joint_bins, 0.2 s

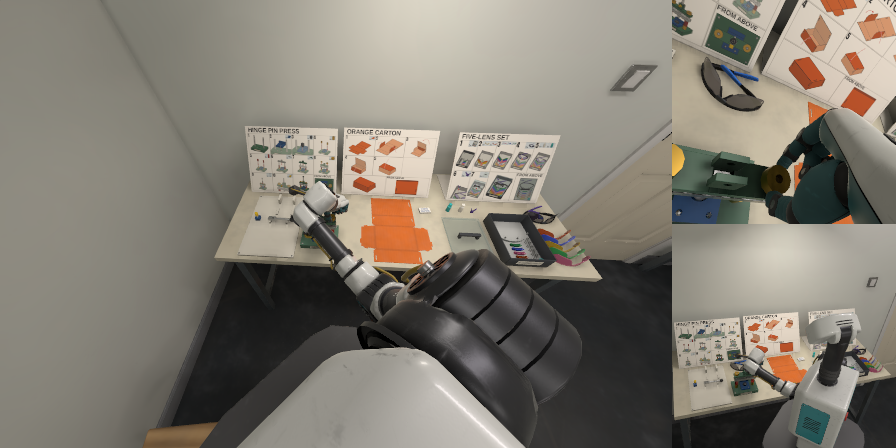R joints 14 13 90 -20 -87 62, 467 -403 134, 0 1 -100, 42 -91 -1, 11, tips 13 28 124, 16 65 125, 6 44 70, -10 40 62, -21 40 56. Torso joints 454. Base. Head -41 51. Camera 47 -54 763, 47 -42 -78, -66 -75 0

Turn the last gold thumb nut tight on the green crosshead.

155 118 88 107 91 198 0 128 127 128 128 129 129 128 128 127 128 128 127 128 128 127 128 128 128 128 128 128
